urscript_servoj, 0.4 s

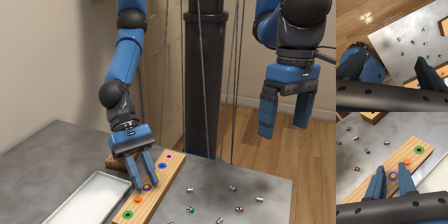R joints -11 6 71 42 -38 124, 581 -29 41, 58 52 -62, 67 -75 0, 26. L joints 4 7 109 1 -106 -139, 500 241 171, 17 0 -99, 69 -71 12, 94. Torso joints 780. Camera 995 141 464, -84 -23 -49, -25 97 -3
servoj([-0.1865, 0.1091, 1.2349, 0.7293, -0.6546, 2.1674]) # right
rq_move(184) # right
servoj([0.0670, 0.1202, 1.8957, 0.0116, -1.8444, -2.4275]) # left
rq_move(0) # left
set_torso([0.780])

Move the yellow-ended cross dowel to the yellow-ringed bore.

rq_move(225) # right
